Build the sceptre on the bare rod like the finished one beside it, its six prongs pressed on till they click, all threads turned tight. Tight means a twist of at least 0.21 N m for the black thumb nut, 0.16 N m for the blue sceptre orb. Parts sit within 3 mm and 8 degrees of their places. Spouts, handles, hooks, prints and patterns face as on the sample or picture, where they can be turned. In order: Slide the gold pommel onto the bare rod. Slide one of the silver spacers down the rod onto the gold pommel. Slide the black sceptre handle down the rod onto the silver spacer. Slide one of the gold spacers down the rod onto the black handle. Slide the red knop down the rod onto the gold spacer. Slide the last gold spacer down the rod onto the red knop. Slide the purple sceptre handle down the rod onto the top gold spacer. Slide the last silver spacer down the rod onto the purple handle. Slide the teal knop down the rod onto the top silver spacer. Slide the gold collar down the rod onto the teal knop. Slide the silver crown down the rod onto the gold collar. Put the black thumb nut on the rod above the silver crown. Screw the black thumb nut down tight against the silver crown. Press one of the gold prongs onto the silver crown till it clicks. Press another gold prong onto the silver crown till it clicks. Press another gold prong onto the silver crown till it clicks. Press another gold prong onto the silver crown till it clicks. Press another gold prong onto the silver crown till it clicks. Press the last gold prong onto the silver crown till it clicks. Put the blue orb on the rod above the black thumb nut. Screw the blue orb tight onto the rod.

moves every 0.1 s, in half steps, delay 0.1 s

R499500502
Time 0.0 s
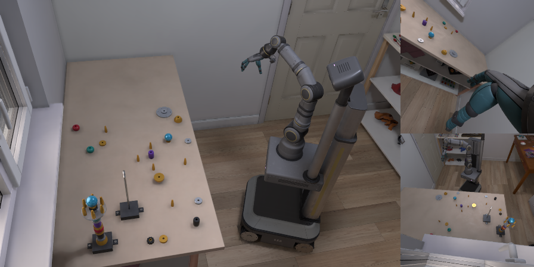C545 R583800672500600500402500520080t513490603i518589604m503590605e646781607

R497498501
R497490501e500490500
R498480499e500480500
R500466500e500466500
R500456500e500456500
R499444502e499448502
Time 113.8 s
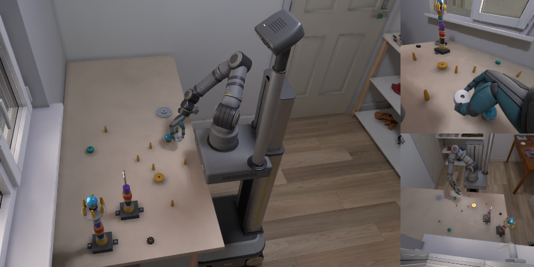C545 R484842581520584449407501464017t513518604i512560605m505537555e552748615

R422434390494484498500m500501498
R425434389496486498500
R426434387496488498500
R428432386497490501500
R430432386499490502500
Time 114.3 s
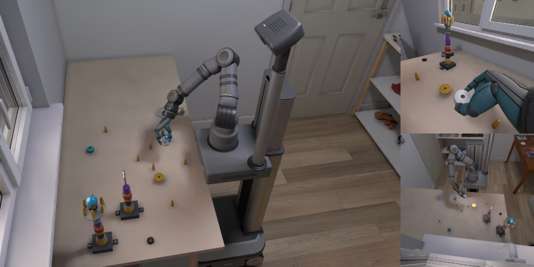C545 R470829560526582449411501455018t513518604i512559605m505538553e537742612

R433432385501492503500
R434432384501492503500
R436432382501494503500
R436430382501494503500
R438430383503494503500
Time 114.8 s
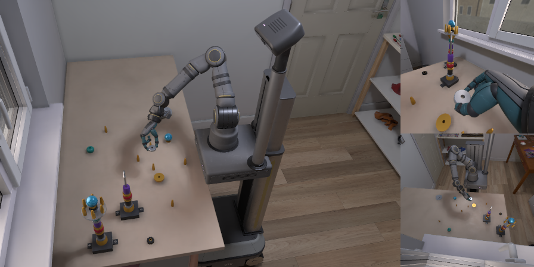C545 R457816538529583452414500450018t513518604i512559605m505538553e523736603

R438428383503496503500
R441428382505496504500
R441426382505496504500
R443426383505496504500
R442428385503496503500
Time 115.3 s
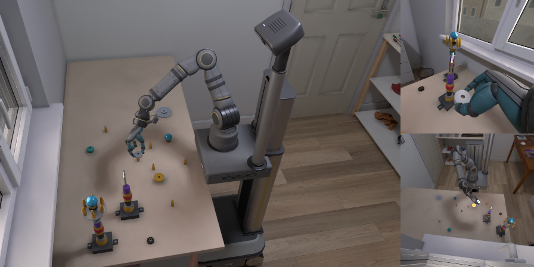C545 R446803518529584455415501447018t513518604i512559605m505538553e514731590

R442428389503496503500
R448436400503496503500
R458446418
R472464443
R485480468501500503500t500508499i502492499
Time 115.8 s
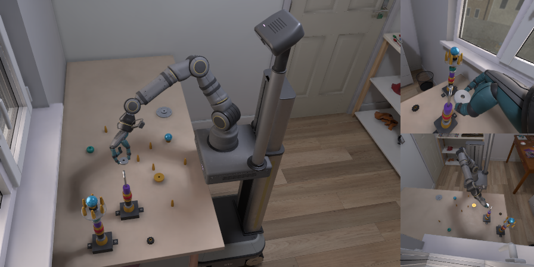C545 R435790496529586458417501444018t513518604i512559605m505538553e504730573

Rt499505499i501495499
Rm500500501
Rm500500502
Rt501505499
hold
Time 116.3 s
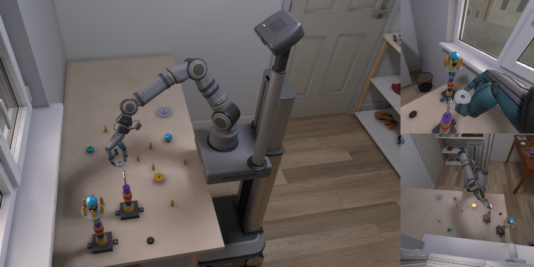C545 R433788493528587458417500445019t512517604i513560605m505537554e504730572

hold
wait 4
R501498503
hold
hold
hold
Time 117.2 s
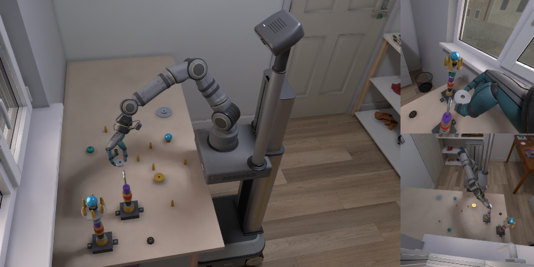C545 R433788493528587458417500445019t512517604i513560605m505538555e504730572

hold
R510502487
R520504472
R525514465
R523524471
R514530482
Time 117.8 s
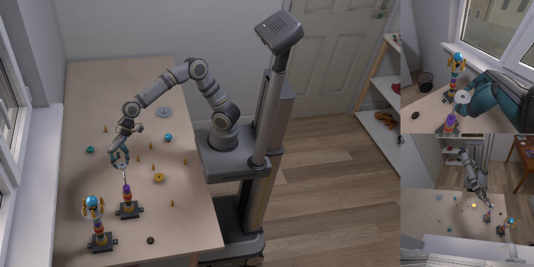C545 R437789489528587459417500445019t512517604i513560605m505538555e504729570

R506530492
hold
R500510500
hold
hold
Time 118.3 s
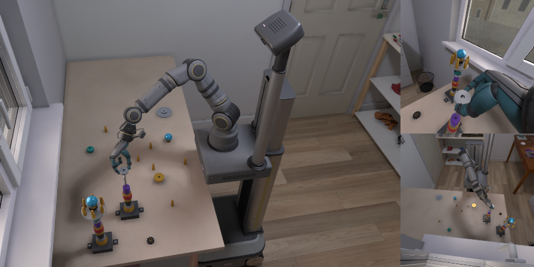C545 R437793488528587458417500445019t512517604i513560605m505538555e503730570

R499500502
hold
R499512502
R499534502
R501550503
R501552503
R499538502
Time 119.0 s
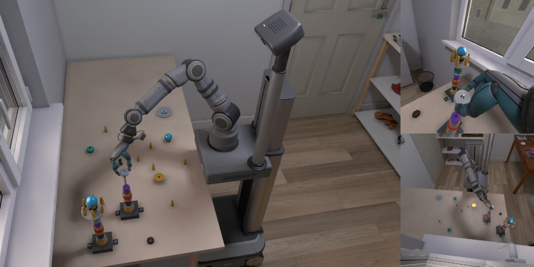C545 R437798488528587458417500445019t512517604i513560605m505538555e501732571

R498524499
R496514498
hold
hold
hold
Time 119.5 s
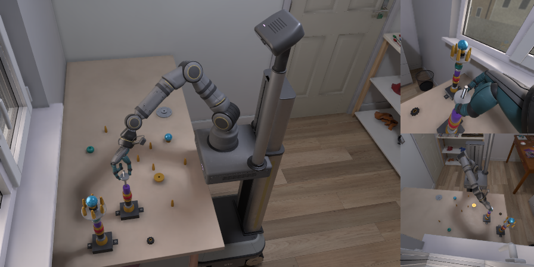C545 R437803488528587458417500444019t513517604i513560605m505538555e499733571

hold
R499524502
R501548503
R501570503
R502574501
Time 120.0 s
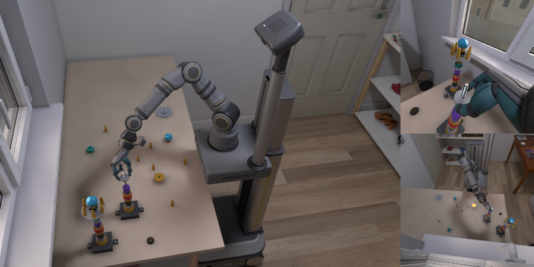C545 R437805488528587458417500445019t513517604i513560605m505538555e498734571

R502562501
R502546501t501505500i500497500
R500526500t500502500i500499500
Rt500499500i500501500
Rt500498500
